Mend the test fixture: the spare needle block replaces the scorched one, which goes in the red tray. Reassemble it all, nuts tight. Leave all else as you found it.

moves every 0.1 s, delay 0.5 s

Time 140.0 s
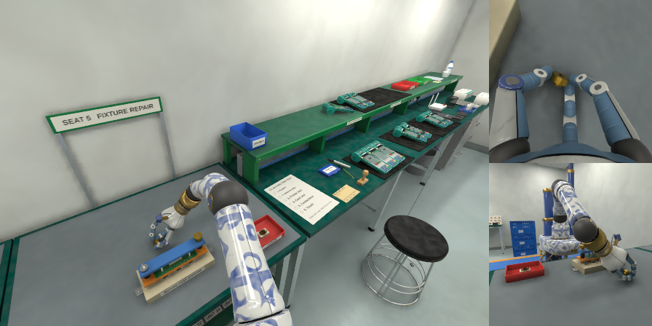C533 R413683388434568468457500590017t500462646i506501648m495501648e488597347

Rt500492500
Rt500493499
Rt500494500
Rt500495500
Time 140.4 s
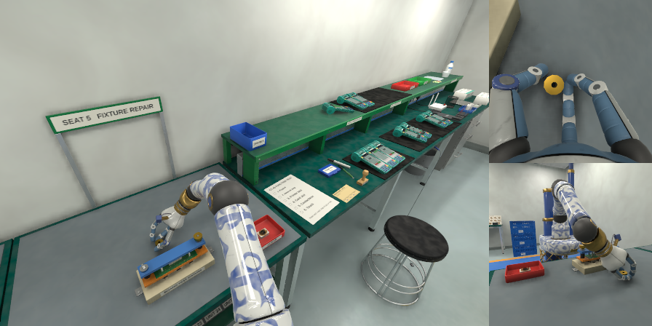C533 R413683388434568468457500590024t500452647i506498647m495498647e488597347

hold
Rt500497500
hold
R499499501t500499500
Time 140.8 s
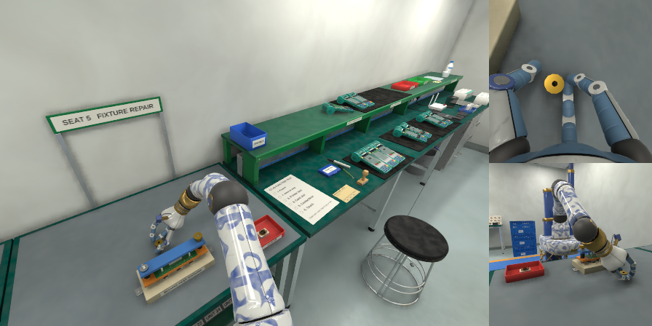C533 R413683388434568468457500590030t500442647i506498647m495498647e488597347

R499498502
R499495503
R498491503
R499486501501499500500
R500483499502496498500
R501485497508486491500
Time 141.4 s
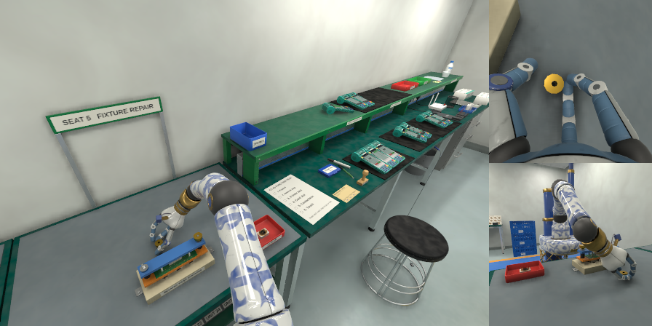C533 R413683388434568468457500590034t500437647i506498647m495498647e488597347

R501489496514475485500
R501491495517469482500
R502492494518468482500
R502493493520467484500
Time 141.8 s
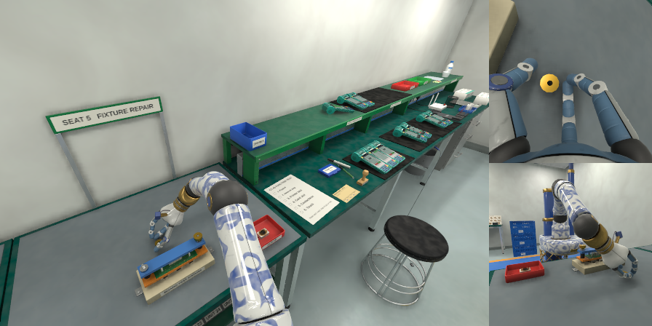C533 R413679389434568468456499590034t500437647i506498647m495498647e488596347

R502496493521465487500
R503499492523463490500
R504501492523463493500
R504501492519468495500
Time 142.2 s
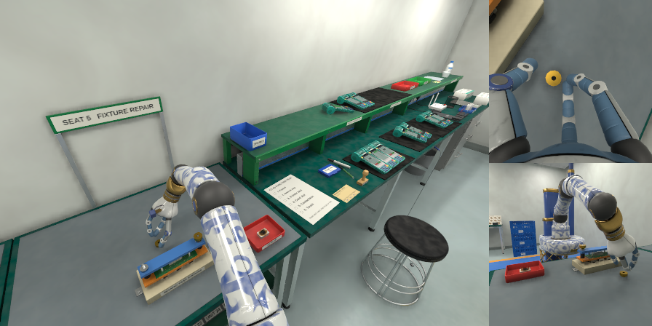C533 R414674387459584465430496571034t500437647i506498647m495498647e478595343

R503502494513476496500
R501501497507487498500
hold
hold
